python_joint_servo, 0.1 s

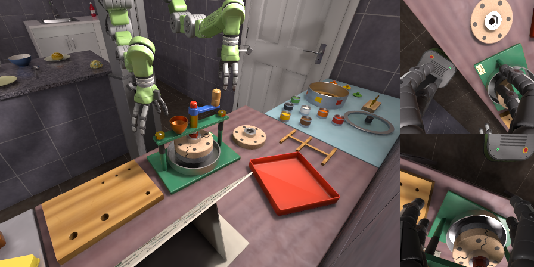R joints 35 -32 78 68 62 -150 -66, 369 -400 158, 0 0 -100, -5 100 0, 126, tips 18 -74 147, 18 74 147, -18 74 147, -18 -74 147. L joints -33 33 48 32 120 147 -82, 551 -110 253, 0 0 -100, 56 -83 0, 99, tips 18 57 147, 18 -58 147, -18 -58 147, -18 58 147. Torso joints 819. Base. Camera 856 -890 590, -39 70 -59, 87 49 1
right.servo_j([0.610, -0.567, 1.369, 1.181, 1.079, -2.621, -1.149])
right.gripper.move(0.126)
right.move_thumb(0.018, -0.074, 0.147)
right.move_index(0.018, 0.074, 0.147)
right.move_middle(-0.018, 0.074, 0.147)
right.move_ring(-0.018, -0.074, 0.147)
left.servo_j([-0.579, 0.575, 0.836, 0.553, 2.099, 2.573, -1.434])
left.gripper.move(0.099)
left.move_thumb(0.018, 0.057, 0.147)
left.move_index(0.018, -0.058, 0.147)
left.move_middle(-0.018, -0.058, 0.147)
left.move_ring(-0.018, 0.058, 0.147)
torso.move(0.819)
base.move(0.000, 0.000, 0.000)

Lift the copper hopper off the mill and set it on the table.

right.servo_j([0.604, -0.587, 1.439, 1.125, 1.059, -2.596, -1.168])
left.servo_j([-0.604, 0.770, 0.653, 0.557, 2.064, 2.615, -1.060])
left.gripper.move(0.076)
left.move_thumb(0.018, 0.047, 0.149)
left.move_index(0.018, -0.033, 0.147)
left.move_middle(-0.018, -0.033, 0.147)
left.move_ring(-0.018, 0.033, 0.147)
torso.move(0.817)
